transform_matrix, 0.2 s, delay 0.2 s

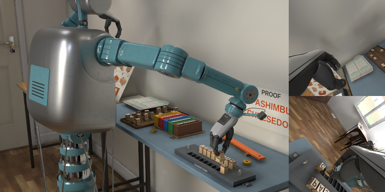R 220 -644 87, 11 16 -98, -98 17 -8, 5, tips 15 32 124, 16 59 125, 6 44 63. L 412 250 429, 0 0 -100, -100 0 0, 39, tips 15 -19 124, 24 -74 125, 6 -74 125. Base. Camera -729 -1403 589, 61 75 -24, 77 -64 -3
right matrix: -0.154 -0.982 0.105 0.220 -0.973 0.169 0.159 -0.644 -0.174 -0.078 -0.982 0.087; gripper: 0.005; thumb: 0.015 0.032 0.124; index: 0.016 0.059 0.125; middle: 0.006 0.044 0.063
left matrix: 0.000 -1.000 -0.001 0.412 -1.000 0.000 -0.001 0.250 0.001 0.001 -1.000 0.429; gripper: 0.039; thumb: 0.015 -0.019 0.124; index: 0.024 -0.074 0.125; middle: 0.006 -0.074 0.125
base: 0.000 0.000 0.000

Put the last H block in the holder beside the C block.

right matrix: -0.152 -0.983 0.106 0.220 -0.972 0.168 0.162 -0.644 -0.177 -0.079 -0.981 0.083; gripper: 0.000; thumb: 0.017 0.050 0.119; index: 0.019 0.042 0.119
left matrix: -0.001 -1.000 -0.001 0.412 -1.000 0.001 0.000 0.250 0.000 0.001 -1.000 0.429; index: 0.024 -0.073 0.126
